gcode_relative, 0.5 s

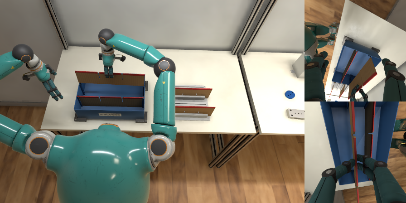R 478 23 203, -12 4 -99, -99 0 12, 0, tips 0 -7 144, 12 7 146, -12 7 146. L 360 259 260, 7 -20 -98, 94 34 0, 126, tips 0 75 145, 12 -74 147, -12 -74 147. Base. Camera -249 -167 1150, 51 -3 -86, 1 -100 4

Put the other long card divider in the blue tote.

T1 G91 G1 X0.1 Y-0.8 Z-14.0 A-1.6 B-0.3 C0.0 S0.0
